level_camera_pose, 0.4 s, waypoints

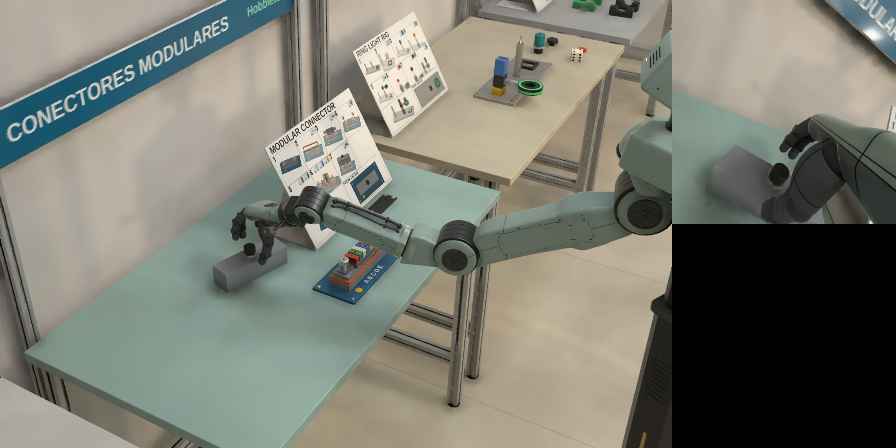R -220 1250 1805, -29 95 10, -62 -27 73, 77, tips 20 8 149, 30 104 150, 8 103 150, -13 48 80. Base. Camera 1335, 0 55 84, 100 1 0
R445812701471595510438473573077t500500500i500500500m500500500r500500500 B500500500

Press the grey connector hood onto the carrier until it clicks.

R445823701470595510438472573063t500507500i500492500m500492500r500500499
